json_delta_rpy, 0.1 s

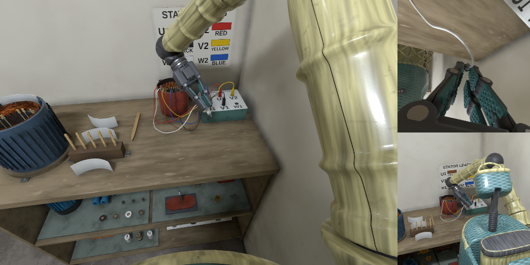R 684 -97 164, -59 -49 -64, 39 -87 30, 12. Camera 133 -10 547, 73 -9 -68, -12 -99 0

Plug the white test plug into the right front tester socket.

{"arm": {"position": {"x": 7.6, "y": -8.1, "z": 3.9}, "rotation": {"roll": -0.6, "pitch": -2.8, "yaw": -2.9}, "grip": 0.00}}
